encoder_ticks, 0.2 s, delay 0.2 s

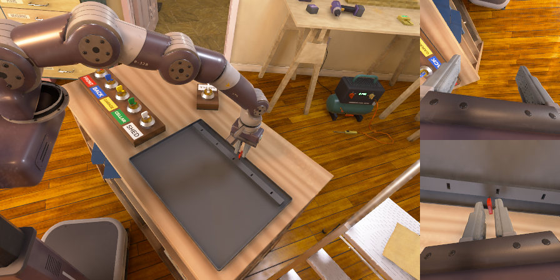R joints 82 79 21 33 0 47 -44, 138 -711 867, 0 1 -100, 62 79 1, 19. L joints -24 10 26 114 0 29 24, 345 59 1100, 0 0 -100, 0 100 0, 94. Torso joints 858. Base. Camera -389 -484 1555, 64 -13 -76, -12 -99 7
2977,2942,2289,2427,2050,2584,1551,19,1773,2165,2348,3351,2049,2375,2322,94,858,0,0,2048

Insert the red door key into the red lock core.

2977,2983,2271,2403,2050,2582,1550,19,1773,2165,2349,3351,2049,2375,2322,94,858,0,0,2048
